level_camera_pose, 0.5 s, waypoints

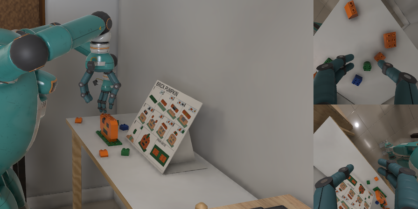R -165 355 1366, 1 100 1, -98 1 20, 56, tips 0 -37 146, 12 36 147, -12 36 147. L -221 599 2113, -5 100 1, 41 1 91, 55, tips 0 37 145, 12 -35 147, -12 -36 147. Base. Camera 681, 1 26 97, 100 -4 0
R459589591501600501402501520056t500500500i500500500m500500500 L445650778495600501541501591055t500500500i500500500m500500500 B500500500

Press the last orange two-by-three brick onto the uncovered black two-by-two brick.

R459589591501600501402501520057m500500501 L440658801499600500518500598056
